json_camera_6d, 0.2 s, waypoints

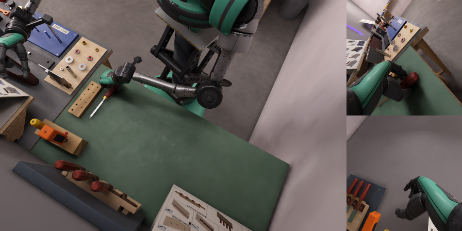R -482 -126 624, 15 98 15, -12 16 -98, 37, tips 15 12 124, 15 82 125, 6 44 74, -10 40 66, -21 39 60. L -288 -139 986, -13 46 88, 86 50 -13, 26, tips 15 -25 125, 24 -66 126, 6 -66 126, -10 -40 66, -21 -39 60. Base. Camera 1732, 4 -33 -94
{"right": {"position": [-0.482, -0.126, 0.624], "rotation": [0.981, -0.129, -0.143, -0.121, 0.164, -0.979], "gripper": 0.037, "thumb": [0.015, 0.012, 0.124], "index": [0.015, 0.082, 0.125], "middle": [0.006, 0.044, 0.074], "ring": [-0.010, 0.040, 0.066], "little": [-0.021, 0.039, 0.060]}, "left": {"position": [-0.288, -0.139, 0.986], "rotation": [0.495, -0.736, 0.462, 0.858, 0.496, -0.131], "gripper": 0.026, "thumb": [0.015, -0.025, 0.125], "index": [0.024, -0.066, 0.126], "middle": [0.006, -0.066, 0.126], "ring": [-0.010, -0.040, 0.066], "little": [-0.021, -0.039, 0.060]}, "base": [0.000, 0.000, 0.000]}

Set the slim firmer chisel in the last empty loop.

{"right": {"position": [-0.481, -0.125, 0.624], "rotation": [0.981, -0.129, -0.143, -0.121, 0.164, -0.979], "gripper": 0.036, "thumb": [0.015, 0.011, 0.124], "index": [0.015, 0.083, 0.125], "middle": [0.006, 0.044, 0.074], "ring": [-0.010, 0.040, 0.066], "little": [-0.021, 0.038, 0.059]}, "left": {"position": [-0.287, -0.138, 0.986], "rotation": [0.496, -0.735, 0.462, 0.859, 0.494, -0.136], "gripper": 0.022, "thumb": [0.015, -0.027, 0.124], "index": [0.023, -0.060, 0.126], "middle": [0.007, -0.065, 0.125], "ring": [-0.010, -0.040, 0.066], "little": [-0.021, -0.039, 0.060]}, "base": [0.000, 0.000, 0.000]}
